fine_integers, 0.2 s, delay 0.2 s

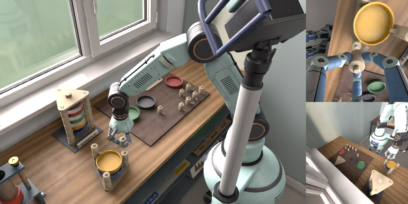R 368 307 187, 0 0 -100, 99 -16 0, 23, tips 0 -20 145, 16 10 146, -17 10 145. Base. Camera -195 761 1041, 50 -56 -66, -74 -67 2
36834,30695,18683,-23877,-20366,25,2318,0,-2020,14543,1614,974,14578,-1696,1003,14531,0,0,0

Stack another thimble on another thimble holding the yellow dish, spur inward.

36798,30588,17861,-23837,-20367,-23,846,0,10,13405,-1123,-614,12734,954,-577,12785,-4,7,1
